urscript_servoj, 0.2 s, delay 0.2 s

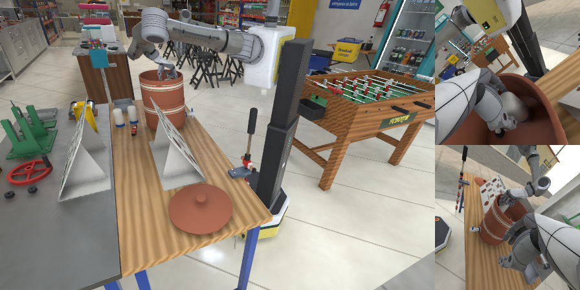R joints 81 32 -55 62 -69 84 119, 645 19 1189, 0 0 -100, -27 96 0, 36, tips 14 25 134, 25 77 136, 6 77 136, -11 43 71. L joints 88 78 -106 94 -40 76 66, 500 310 1089, -1 1 -100, 62 78 1, 37, tips 13 -14 134, 16 -88 136, 7 -47 80, -11 -43 71. Torso joints 811. Base. Camera -402 1214 1481, 44 -72 -54, -84 -54 4
servoj([1.4100, 0.5597, -0.9535, 1.0753, -1.2089, 1.4646, 2.0780]) # right
rq_move(167) # right
set_thumb([0.014, 0.025, 0.134]) # right
set_index([0.025, 0.077, 0.136]) # right
set_middle([0.006, 0.077, 0.136]) # right
set_ring([-0.011, 0.043, 0.071]) # right
servoj([1.5356, 1.3683, -1.8417, 1.6360, -0.6894, 1.3298, 1.1512]) # left
rq_move(164) # left
set_thumb([0.013, -0.014, 0.134]) # left
set_index([0.016, -0.088, 0.136]) # left
set_middle([0.007, -0.047, 0.080]) # left
set_ring([-0.011, -0.043, 0.071]) # left
set_torso([0.811])
set_base([0.000, 0.000, 0.0000])

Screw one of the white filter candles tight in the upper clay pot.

servoj([1.4108, 0.5601, -0.9532, 1.0724, -1.2081, 1.4666, 2.0758]) # right
rq_move(166) # right
set_thumb([0.015, 0.025, 0.134]) # right
set_index([0.025, 0.077, 0.135]) # right
servoj([1.5583, 1.5971, -1.9238, 1.8886, -0.6854, 0.7624, 1.7909]) # left
set_thumb([0.012, -0.014, 0.134]) # left
set_index([0.016, -0.087, 0.136]) # left
set_base([0.000, 0.000, 0.0003])
